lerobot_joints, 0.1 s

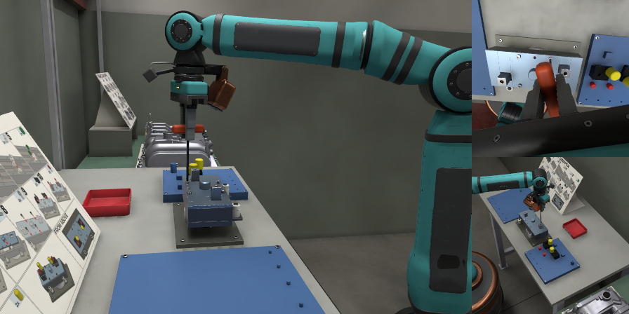R joints 9 -2 89 0 93 137, 621 -90 1089, 1 0 -100, 55 -84 0, 17. Camera 450 753 1241, 7 -97 -23, -100 -8 3
{"j1.pos": 9.3, "j2.pos": -2.5, "j3.pos": 88.9, "j4.pos": 0.3, "j5.pos": 93.0, "j6.pos": 137.4, "grip.pos": 16}

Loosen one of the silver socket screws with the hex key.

{"j1.pos": 9.1, "j2.pos": -2.4, "j3.pos": 88.7, "j4.pos": 0.0, "j5.pos": 93.5, "j6.pos": 137.5, "grip.pos": 0}
